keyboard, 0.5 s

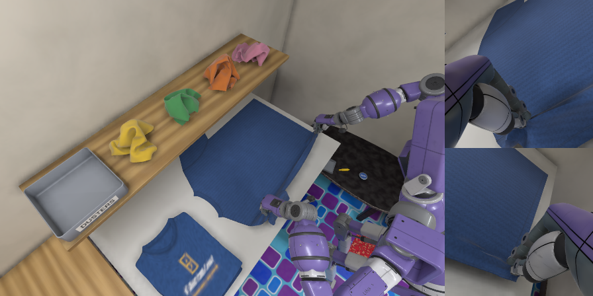R 509 997 772, 0 100 0, -76 0 65, 0, tips 14 45 124, 22 51 126, 5 52 126, -13 47 122. L 201 966 335, 0 100 0, 76 0 -65, 0, tips 12 -44 124, 21 -48 125, 5 -53 126, -12 -47 122. Base. Camera 1826, 0 83 56, 100 0 0

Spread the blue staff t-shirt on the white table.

R> a17 r11 w14 L> a34 r21 w30
